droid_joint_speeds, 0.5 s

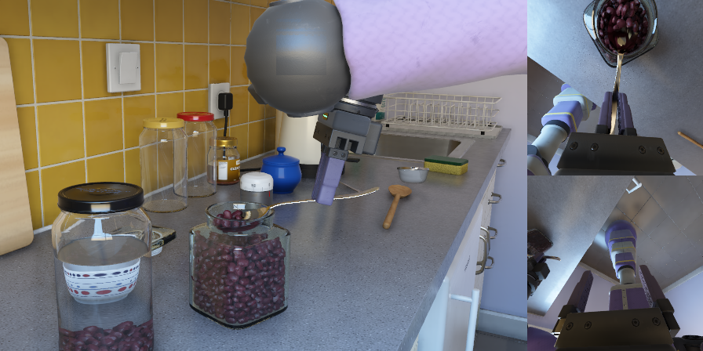R joints 116 9 -88 84 -67 97 -103, 326 37 290, 0 0 -100, 0 -100 0, 68. L joints 55 72 -52 123 71 -105 125, 295 281 136, 3 21 -98, 99 -17 0, 9. Torso joints 461. Camera -262 544 289, 92 -32 -22, -32 -95 2

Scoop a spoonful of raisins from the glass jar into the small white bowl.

[0.00, 0.00, 0.00, 0.00, 0.00, 0.00, 0.00, 0.00, 0.33, -0.24, -0.56, 0.18, -0.37, -0.33, 0.39, 1.00, -0.002]
